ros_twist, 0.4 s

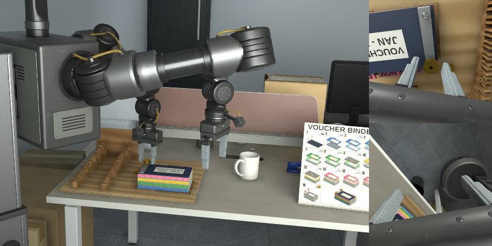R 432 -330 994, 0 0 -100, -96 -29 0, 110. L 539 106 846, 0 0 -100, -30 95 0, 42. Base. Camera -626 -1259 1489, 68 68 -27, 71 -70 3

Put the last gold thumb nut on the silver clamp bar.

right_twist: {linear: {x: 0.000, y: 0.000, z: 0.000}, angular: {x: 0.00, y: 0.00, z: 0.00}}
right_gripper: {position: 0.110}
left_twist: {linear: {x: 0.009, y: 0.037, z: 0.060}, angular: {x: 0.00, y: 0.00, z: 0.95}}
left_gripper: {position: 0.042}
cmd_vel: {linear: {x: 0.000, y: 0.000}, angular: {z: 0.000}}
